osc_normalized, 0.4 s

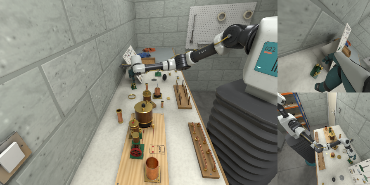R 344 -730 107, -3 -8 -100, -12 -99 9, 75, tips 15 2 125, 24 92 126, 7 92 126, -10 40 66, -22 39 59. Base. Camera 672 233 592, -31 -79 -52, -92 40 -6

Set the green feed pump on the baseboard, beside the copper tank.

[-0.096, -0.156, -0.101, -0.008, -0.007, -0.147, -0.57, 0.000, 0.000, 0.000, 0.000, 0.000, 0.000, 0.000, 0.000, 0.000, 0.000, 0.000, 0.000, 0.000, 0.000, 0.000, 0.000, 0.000, 0.000]
